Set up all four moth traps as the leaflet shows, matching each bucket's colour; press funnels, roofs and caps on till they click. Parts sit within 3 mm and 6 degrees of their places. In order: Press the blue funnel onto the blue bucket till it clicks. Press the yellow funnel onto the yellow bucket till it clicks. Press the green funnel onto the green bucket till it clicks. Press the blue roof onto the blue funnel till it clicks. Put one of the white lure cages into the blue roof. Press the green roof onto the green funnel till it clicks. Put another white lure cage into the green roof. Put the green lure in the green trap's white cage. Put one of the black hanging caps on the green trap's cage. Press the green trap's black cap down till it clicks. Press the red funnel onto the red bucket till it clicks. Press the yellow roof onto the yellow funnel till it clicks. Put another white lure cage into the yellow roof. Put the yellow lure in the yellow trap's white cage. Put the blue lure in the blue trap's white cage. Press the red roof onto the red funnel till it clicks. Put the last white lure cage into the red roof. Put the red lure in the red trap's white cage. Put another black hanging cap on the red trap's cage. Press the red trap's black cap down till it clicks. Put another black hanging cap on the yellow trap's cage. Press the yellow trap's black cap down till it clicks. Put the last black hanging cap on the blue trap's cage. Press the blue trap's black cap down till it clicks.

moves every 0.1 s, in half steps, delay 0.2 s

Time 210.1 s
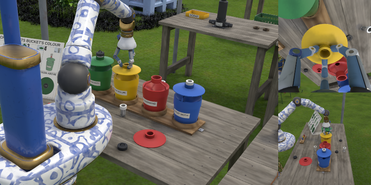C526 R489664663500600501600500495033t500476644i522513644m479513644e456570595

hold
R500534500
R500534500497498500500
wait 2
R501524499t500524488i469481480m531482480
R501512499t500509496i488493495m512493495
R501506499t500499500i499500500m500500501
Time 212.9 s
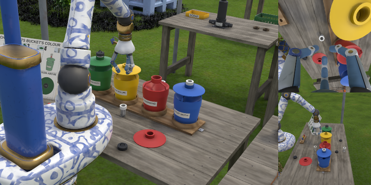C526 R487660630500600501598500519038t500471646i523513646m477513645e455551572

R501602496
R499588499
R500570500501500499500
R500548500
R500530500
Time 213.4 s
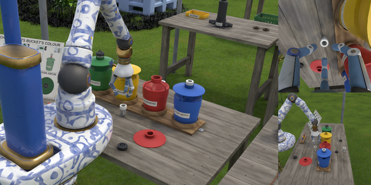C526 R487686627499600500598501521048t500468647i527516647m473516647e459560584

R500512500
hold
R500500500
hold
hold
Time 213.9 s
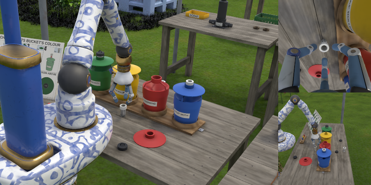C526 R487693627500600500598500521048t500468647i527516647m473516647e461564588

R500516497
R499530496t500503500i497498500m503499500
R500534497t500506500i495497500m505497500
R499530499
R500520500t500506500i495497500m505497500
R500512500t500502499i498499499m502499499
